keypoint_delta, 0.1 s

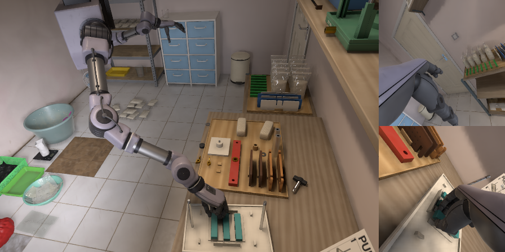R 24 822 534, -3 96 -28, 100 1 -7, 17, tips 15 31 124, 22 63 125, 5 63 125, -12 43 56, -28 40 51. L -131 525 1689, 41 91 13, -87 43 -27, 96, tips 15 12 123, 26 -105 124, 5 -106 125, -16 -106 122, -40 -102 103. Base. Camera 872, -5 61 79, 100 8 0

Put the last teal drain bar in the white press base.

R500506499515500499486500501t500503499i500498499m500498499r500500500l500500500 L500500500501500499501500499 B500500500
